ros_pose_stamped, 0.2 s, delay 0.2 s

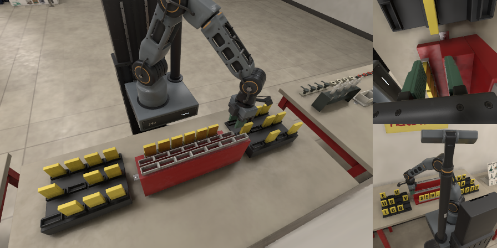R 394 242 131, 0 -1 -100, 100 -4 0, 32. Base. Camera 730 -173 658, -57 32 -76, 42 91 6
pose: {position: {x: 0.3938, y: 0.2416, z: 0.1313}, orientation: {x: 0.720, y: 0.694, z: -0.001, w: 0.005}}
gripper: {position: 0.0321}
base: {forward: 0.0000, left: 0.0000, turn_left: 0.000}

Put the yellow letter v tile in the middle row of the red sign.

pose: {position: {x: 0.4031, y: 0.3043, z: 0.1259}, orientation: {x: 0.720, y: 0.694, z: 0.002, w: 0.003}}
